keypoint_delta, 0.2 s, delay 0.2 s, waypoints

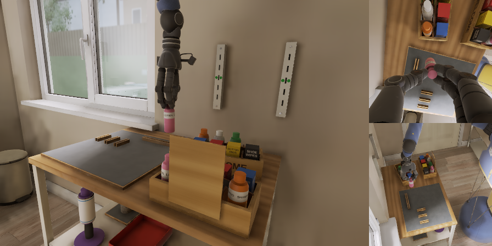R -48 101 712, 0 100 -3, -32 -3 -95, 11, tips 0 -17 177, 15 17 178, -15 17 179. Base. Camera 300, 1 24 97, 100 -4 0

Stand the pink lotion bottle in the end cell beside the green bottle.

R617455472494501489501501510t500510496i500493497m500491497 B500500500
